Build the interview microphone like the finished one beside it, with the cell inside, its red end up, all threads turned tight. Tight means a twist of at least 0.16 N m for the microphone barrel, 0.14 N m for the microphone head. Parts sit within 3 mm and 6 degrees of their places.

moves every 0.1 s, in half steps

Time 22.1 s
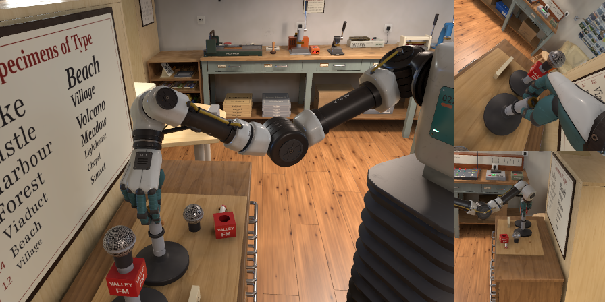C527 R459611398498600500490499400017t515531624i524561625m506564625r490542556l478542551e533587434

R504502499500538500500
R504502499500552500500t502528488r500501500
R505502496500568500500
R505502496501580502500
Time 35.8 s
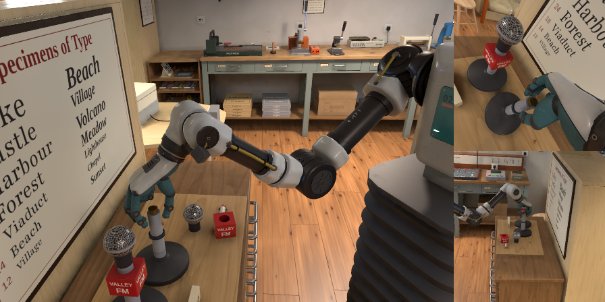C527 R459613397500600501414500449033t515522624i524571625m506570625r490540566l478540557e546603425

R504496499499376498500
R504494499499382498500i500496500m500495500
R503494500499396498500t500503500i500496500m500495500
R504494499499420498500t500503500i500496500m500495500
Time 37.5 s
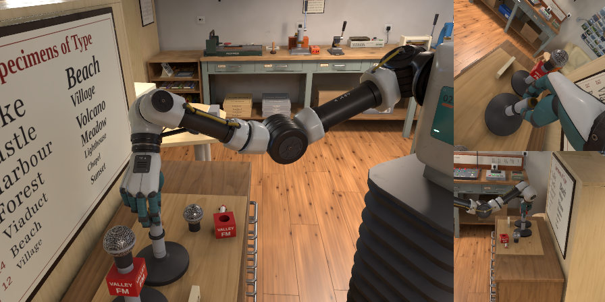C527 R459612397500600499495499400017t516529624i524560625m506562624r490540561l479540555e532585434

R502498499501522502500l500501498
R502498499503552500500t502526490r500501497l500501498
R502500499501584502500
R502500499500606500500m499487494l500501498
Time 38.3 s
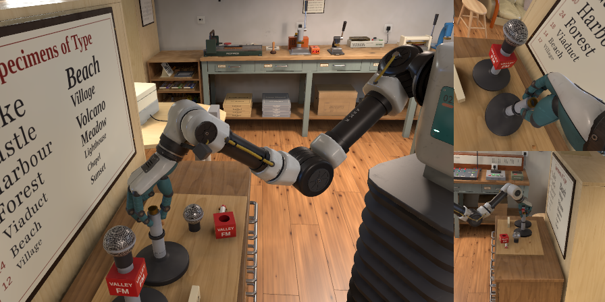C527 R459612397500600500409500459017t516529624i524559625m506562625r490541557l478541551e547603423

R504498499501624502500
R504498499501624502500
R504498499503622500500
R503498497501620502500t502524491i497487495
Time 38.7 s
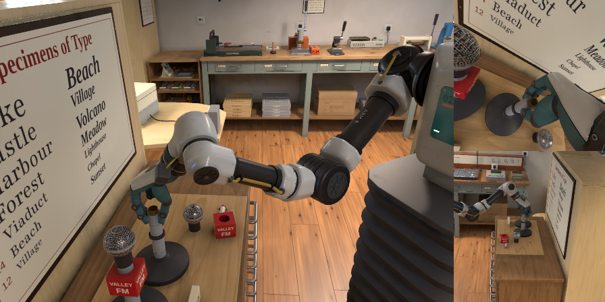C527 R459613397499600500405499530017t515529624i524560625m506563625r490543556l478541551e551598411

R503498497501610502500t501512497i499494498m500494498
R503498497501596502500t500499500i500501500m500500501
R504498499500546500500t501497500i500502500m500502500
R504498499500486500500t501496500i500504500m500504500
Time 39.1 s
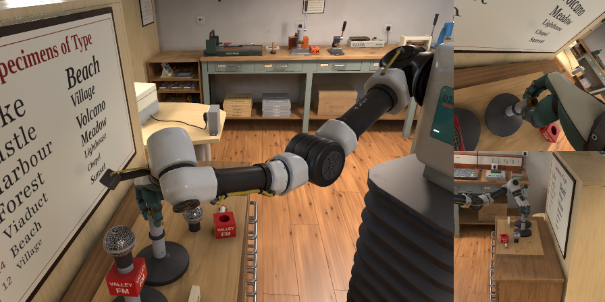C527 R459613397499600501447498585021t514528624i524561625m506565626r490543556l478541551e545584406

R504500499499430498500t501494500i500510500m500506499r500499502l500499501
R504496499500400497500t500496501i500510500m500506500r500499504l500499503
R504494502502386499500i500506500m501503500r500497505l501497504
R504494502500380500500r500499506l501499505
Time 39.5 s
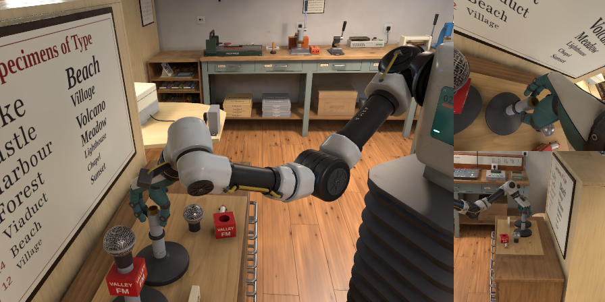C527 R459613397500600501409500542034t515523624i524571625m506571625r490541559l478540554e550598410

R503498500500378500500
R500496500500376500500r500501504l500500503
R502496499500378500500r500500502
R504496499500376500500r500500502l500500502
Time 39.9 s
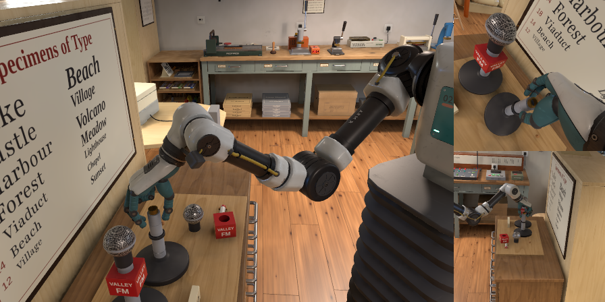C527 R459613397500600501404500471033t515523625i524571625m507570625r490541564l479539558e548603422

R504496499500378497500t500506500i499495500m500495500r500499502
R504496499500376497500
R502494499499386498500t500506500i500495500m500495500
R503494497499400498500t500501500i500495500m500495500
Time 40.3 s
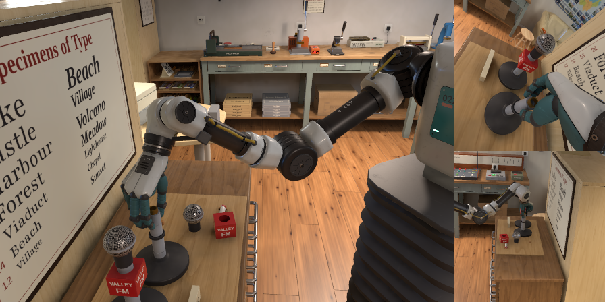C527 R459613397499600502464501407024t515527625i523566625m507566625r490540566l478539559e537594433

R504494499499430498500i500495500m500495500
R504494499499464498500i500495500m500495500
Ri500497500m500497500
Rt500514497i499496499m499496498r500500499
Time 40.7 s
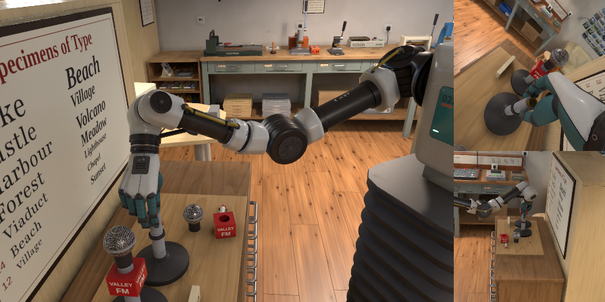C527 R459613397500600501495501400022t516525625i524562626m507562626r490540566l478539559e532585433

R504496502500500500500t501525492i498491497m499491496r500500497l501500498
Rt502533487i498487494m499487493
R504496499500504500500t502530488i498486494r500500497l501500497
R503496497500530500500t502530488i498485494m500485492r500500497
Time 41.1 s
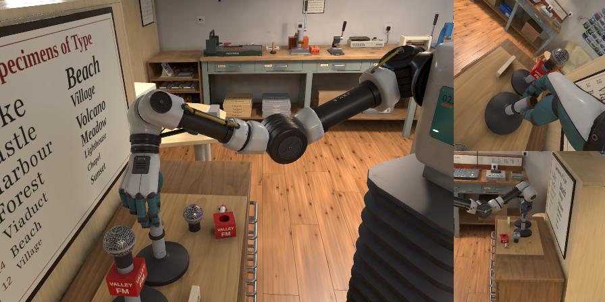C527 R459613398500600501494501400017t516530624i524562625m506562625r490540564l479539557e532585433

R503496497501560502500m500484493r500500497l500500498
R504496499501592502500m499485493r500500497l500500498
R504496499500612500500
R503496500498620501500m498484493r500500497l500501498
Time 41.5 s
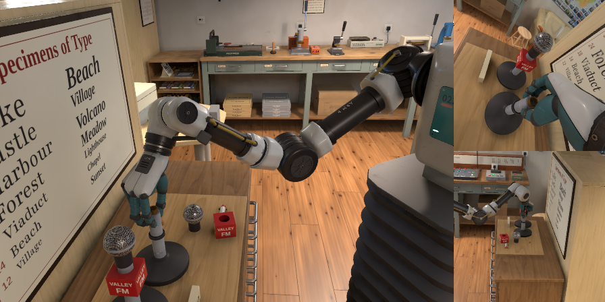C527 R459613398501600501443501418017t514530624i525561625m506562625r490540560l479540554e540599431

R503496500500622500500
R503496500500624500500t506529489r500501497l500501498
R504496499500624500500
R506496500503624500500
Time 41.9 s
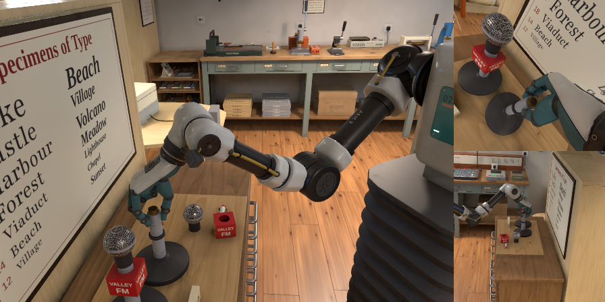C527 R459613398501600499403500475017t513530624i525561625m505562625r490540558l479541553e550604419

R506496500502624499500r499501499l500501499
R504496499502622499500
R506496498502618499500t505523492i497487496m500487494
R506496498502606499500t502509498i499495499m500495498r501500500
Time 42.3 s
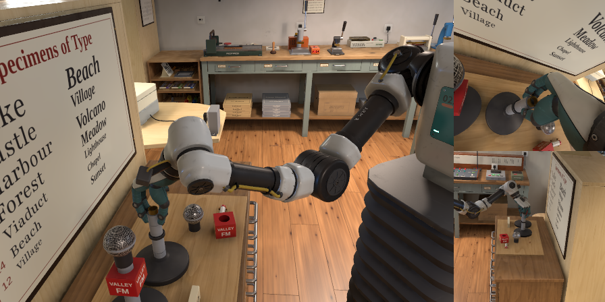C527 R459613398500600499421501561017t514530624i525562625m505562625r490541557l478542551e549595409

R506496498502586499500t500499500i500501500m500501500l500499501
R504496499500528500500t500497500i500503500m500503500
R504496499500468500500t500495500i500504500m500505500
R506496500500418500500t500492500i500508500m501508500r499499502l500500502
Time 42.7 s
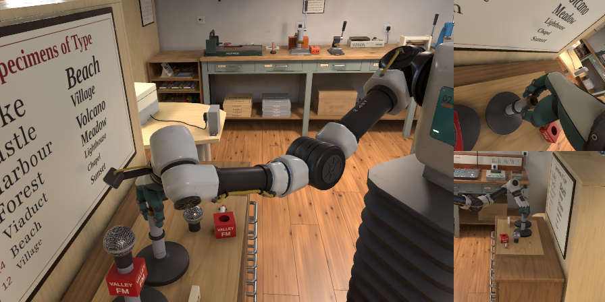C527 R459613398500600499439501579023t514527624i525565626m505565626r491541557l478541552e546588407

R504496499501394502500t500495500i499507500m501508500r499499506l500500503
R503496500501384502500i499504500m501504500l501499503
R500496500501380502500t501500500m501500500l500499502
R500496500501376502500i499499500r500500502l500500502
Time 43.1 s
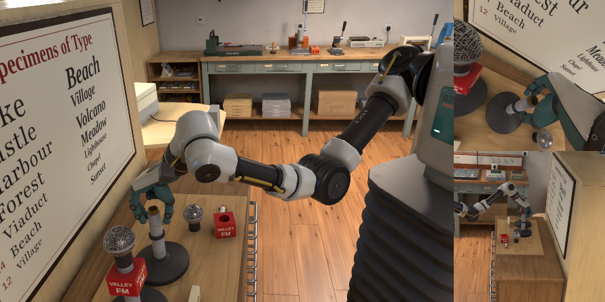C527 R460613398500600500401500517034t514522624i524571626m506572626r490540562l478540555e551602414

R500496497501376502500r500500502l500500502
R503496497500376500500r500500502
R503496497500378500500t500504500i500496500m500496500r500500503l501499503
R503496497500378500500t500505500i500494500m500494500
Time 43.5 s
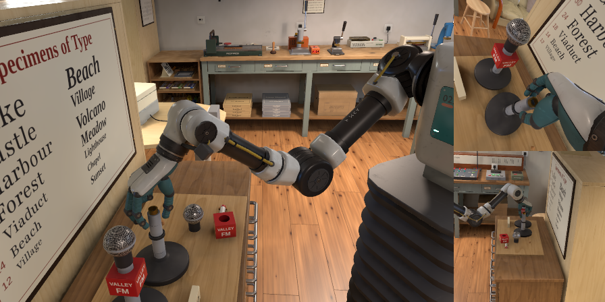C527 R459613397500600501421500439032t515523624i524570626m507570626r490540565l478540558e545603427

R503496497500376500500t500505500i500494500
R504494499499390498500t500504500i500494500m500494500
R503494500499406498500t500499500i500494500m500494500
R504494499499440498500t500499500i500494500m500494500
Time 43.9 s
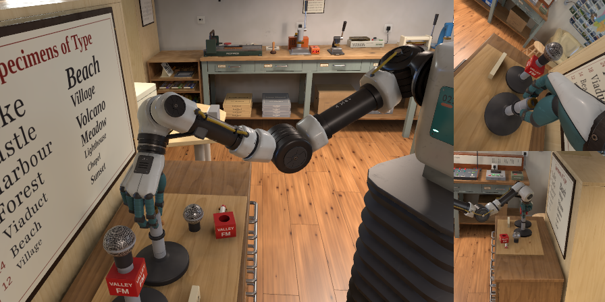C527 R459613397499600500477500403022t515527625i524563626m507564626r490540566l479539559e534589433

Rm500500499
R506496500500494500500t500513497i499496498m500496497r500500499l500500499
Rt502524493i498492497m499492496r500500497l500500497
Rt502527491i498490495m499489495l501500497
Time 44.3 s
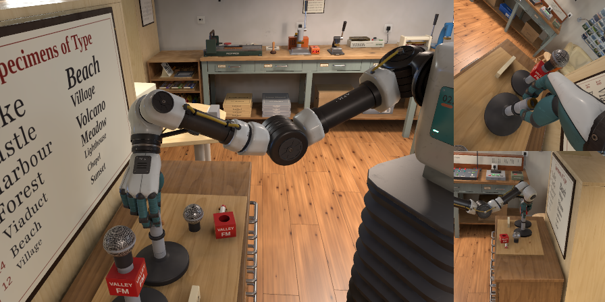C527 R459613397499600500496500400019t515528624i524560626m507562625r490540565l478539558e533586433

R502496499500512500500t502522493i498490496m499490496r500500497
R502496499500540500500m500489496r500500497l501501498
R502496499500572500500t502522493i498489496m500488495l501501498
R502496499500600500500t502525491i498488496m499487495r500500497l500500498
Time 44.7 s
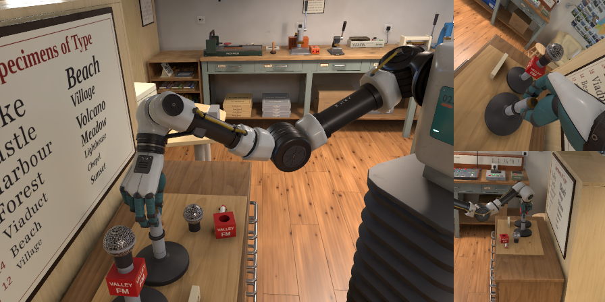C527 R459613397500600500479500402018t515529624i523560625m507562625r490540562l479540556e536593434

R502496499500614500500r500500497l500500498
R502496499500622500500t502527490i498487495m499486494l500500498
R503496500502624499500t503529489i498486494m499485493r500501497l500501498
R503496500503624500500l500501498
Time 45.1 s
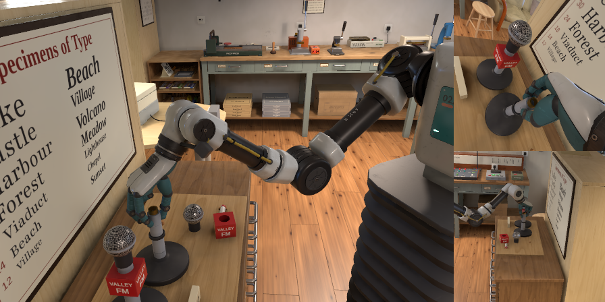C527 R459613397500600500412500453017t515529624i524560625m506562625r490540559l479540553e547603425

R503496500503624500500i497486495m499485493
R504496502503626500500i497487495r500501499l500501499
R504496502503618500500t502518494i498492497m500491496
R504496502503604500500t500503499i500498499m500498499r500500501l500500501
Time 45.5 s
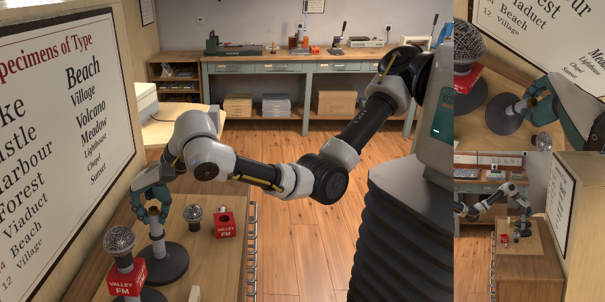C527 R459613397500600500405500532017t515529624i524560625m506562625r490541557l478541551e551599412

R506496500502568499500t500498500i501501500m499501500r500499501l500499501
R506496500500506500500t500496500i500503500m499503500
R506496500500444500500t500493500i500508500m500507500r500500501l500499501
R506498500500402500500i500510499m501507499r500500502l501499504
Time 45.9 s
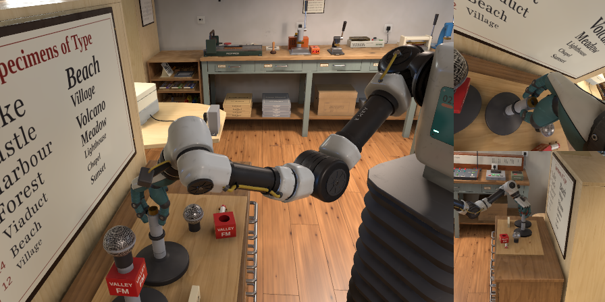C527 R459613398500600500414500550023t515526624i525563625m505565626r490540558l478540552e550598410

R503496500500386500500t500497500i499509500m501505500r500501505
R502496499500378500500i499503500l500500502
R500496497498376501500t500501500r500500503l500500502
R502498496497374500500r499500502
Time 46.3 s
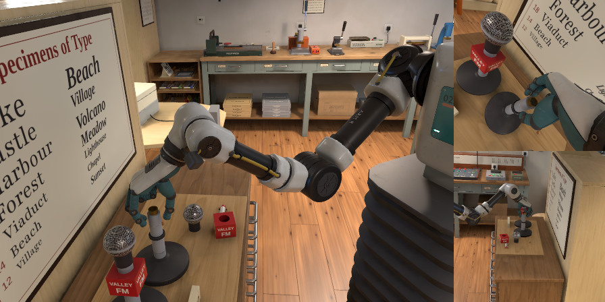C527 R459613398500600501406501466034t515522624i524571625m506571625r491541563l478540556e548603422

R503496497499376498500t500505500i500496500m500495500r500499503l501499504
R504494499499376498500
R504494499497382500500i500496500m500495500r500500502
R504494499497396500500t500503500i500496500m500495500
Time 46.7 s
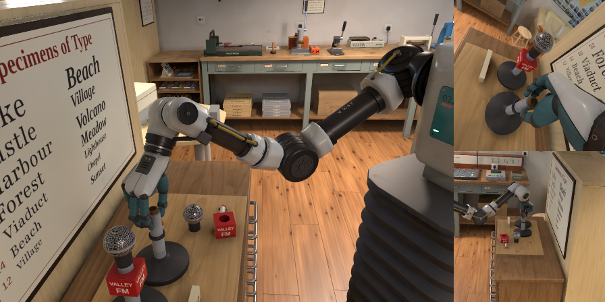C527 R459613397500600501452501412026t515526624i524568625m506567625r490540566l479539559e538595433

R504494499497422500500t500498500i500496500m500495500
R504494499497458500500i500496500m500495500
Rt500498500i500496500
R504496499500498500500i500496500m501500499
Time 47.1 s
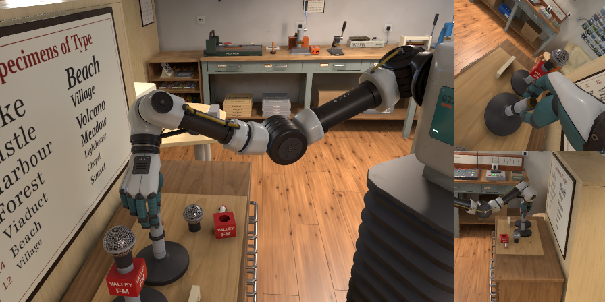C527 R459613397500600499495499400023t515525624i524563625m506562626r490540566l479539560e533586433

Ri500496500
Rt501507499i500497499m500495498r500500499l500500499
Rt502518495i499493497m499490496r500500497l500500498
R503496500500508500500t503528491i498488495m499485494l500500497
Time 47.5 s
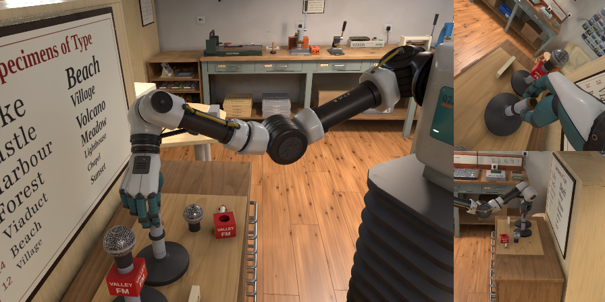C527 R459613397500600500495500400020t515527624i524561625m506561625r490540565l479539559e532585433

R503496500500534500500t503528490i497487495m499485493r500500497l501500497
R503496500500564500500i497487495r500500497
R504496499501594502500m500484493r500500497l501501497
R503496500501614502500r500500497
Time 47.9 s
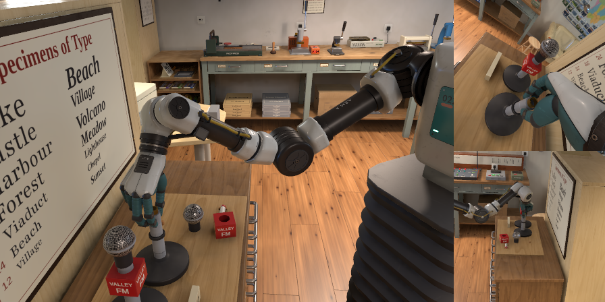C527 R459613397500600500459500409017t515529624i523561625m505561625r490540561l479539556e538596433

R503496500500622500500t502526490i498486495m500484493r500500497l500500498
R506498500500624500500r500501497l500500498
R506498500502624499500
R506498500502624499500
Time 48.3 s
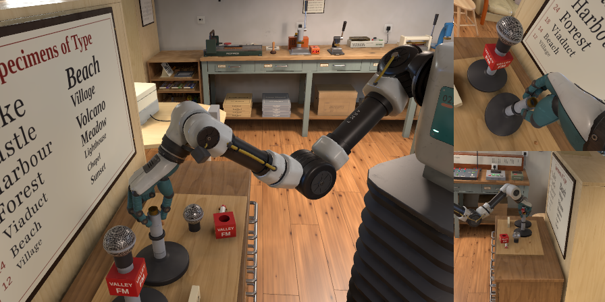C527 R459613398500600499405499468017t514529623i524561625m506562626r490541558l479540553e549604422

R504498499502626499500m499483492r499501498l500501499
R506496500503620500500t502518495i498490497m499488495r500501499
R506496500503604500500t501505499i499497499m500496499r500499500l501500500
R506496500502576499500t500499500i500501500m500501500r500499501l500499501
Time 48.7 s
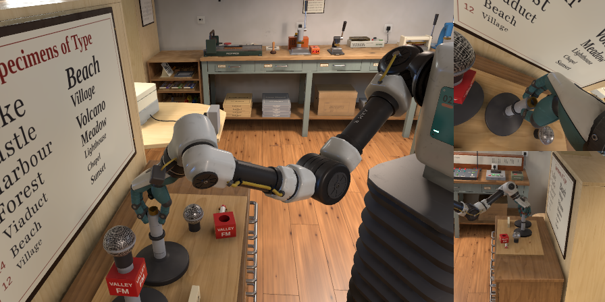C527 R459613398499600500411499545018t515529624i524562625m506562626r490541557l479540552e551598410

R506496500502518499500t500497500i500503500m501504500
R504496499502458499500t500495500i500506500m500507500r500500501
R504498499502410499500t500493500i499508500m500509499r500500502l500500503
R504498499500388497500t500497501i499507500m500506500r500501505
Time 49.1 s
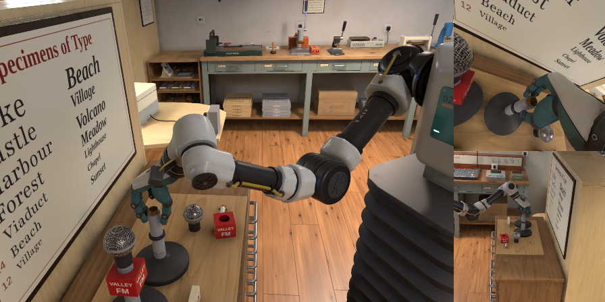C527 R459613398500600500405500531029t515524624i524568625m506568626r490540559l478539553e551600412

R502496499500378500500i499503500
R500496497500376500500r500500504l500500502
R502496496500374500500i500499500m500499500
R503496497499374498500t500507500i500495500m500494500r500499503l501500504
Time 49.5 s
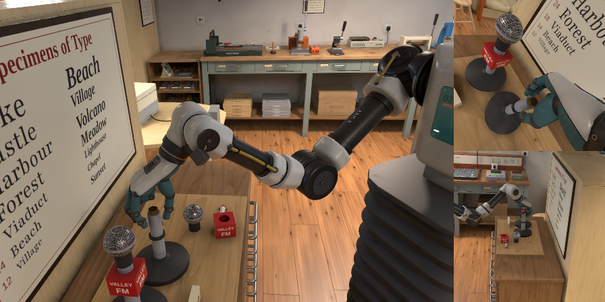C527 R459613398500600501408501461034t515523625i523571625m506571626r490541563l478539556e547603424

R503494497499376498500
R503494497499378498500i500495500m500494500
R503494497499392498500t500506500i500495500m500494500
R504494499497414500500t500500499i500495500m500494500
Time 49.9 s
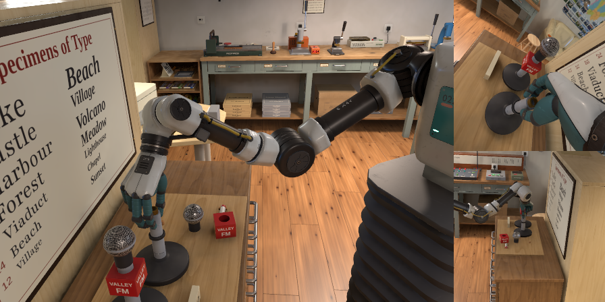C527 R459613398500600502473501404022t515528625i523565625m506565626r490540566l479539560e536592433

R504494499497450500500i500495500m500497499
Ri500495500m500500499
R504496499t500511498i500497499m500495498l500500499
Rt501523494i499493497m500490496r500500498l500500497
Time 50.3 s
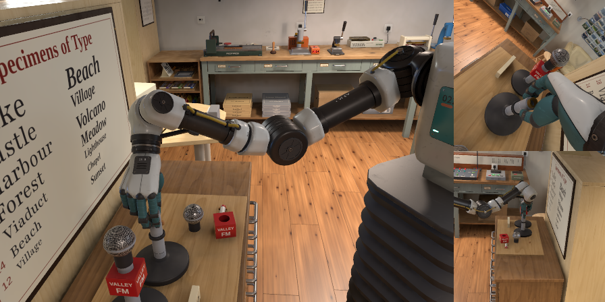C527 R459613397500600500495500400021t516526624i524561626m506563625r490540566l479539560e533586433

Rt502531490i498489496m499487495r500500497
Rt501524492i498491496m499489495
Rr500500497l501500498
R503494495m500488495r500500497l501501498
